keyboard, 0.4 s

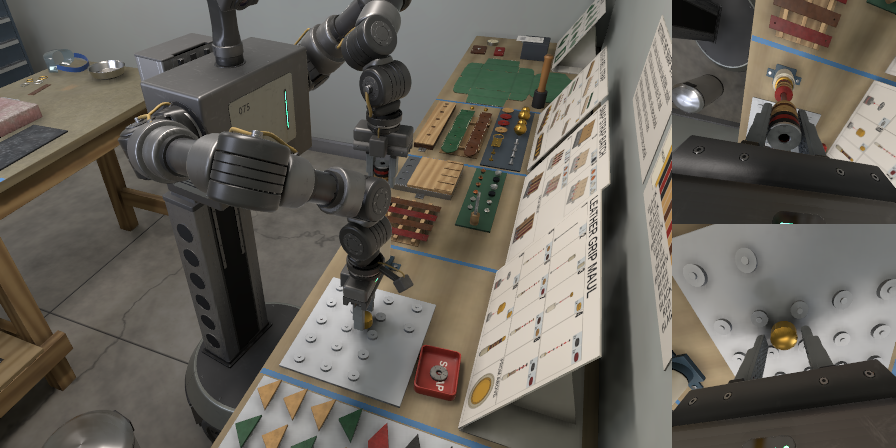R 37 761 709, -1 100 0, -39 0 -92, 46. L 82 558 900, 0 100 0, 94 0 -34, 33. Base. Camera 787, -2 60 80, 100 3 0

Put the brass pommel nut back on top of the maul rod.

R> f8 L> f2 x33
